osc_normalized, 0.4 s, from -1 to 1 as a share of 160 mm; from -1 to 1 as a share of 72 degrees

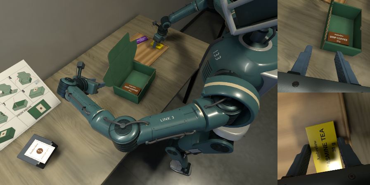R 522 -399 22, 26 -5 -96, -21 -98 -1, 53. L 576 216 219, 1 -73 -68, -100 -1 -1, 45. Base. Camera 152 583 863, 28 -51 -81, -89 -46 -2

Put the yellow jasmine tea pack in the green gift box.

[0.001, -0.001, 0.044, 0.000, 0.000, 0.000, 0.15, 0.000, 0.000, 0.000, 0.000, 0.000, 0.000, 0.18, 0.000, 0.000, 0.000]
